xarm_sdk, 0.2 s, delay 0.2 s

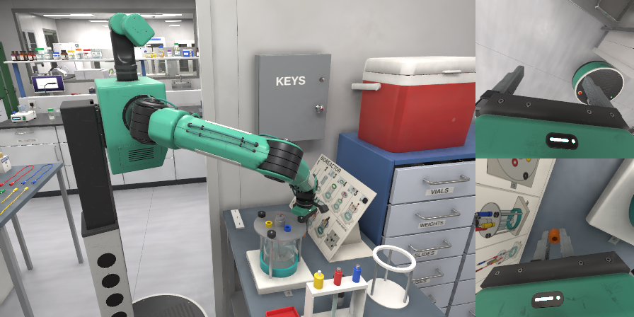R 593 -349 51, 0 -1 -100, -94 -33 0, 18. L 483 627 130, 0 0 -100, 0 -100 0, 110. Base. Camera -71 -1137 736, 41 84 -35, 90 -44 -2
right.set_servo_cartesian([592.9, -349.2, 50.8, 179.8, -0.8, -70.7])
right.set_gripper_position(141)
left.set_servo_cartesian([482.5, 627.1, 129.9, 179.9, 0.1, 0.0])
left.set_gripper_position(850)
base.move(0.0, 0.0, 0.0)

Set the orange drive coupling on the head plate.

right.set_servo_cartesian([568.8, -361.0, 147.3, 179.7, -0.3, -53.4])
right.set_gripper_position(3)
left.set_servo_cartesian([482.2, 627.1, 130.1, 180.0, 0.2, 0.0])
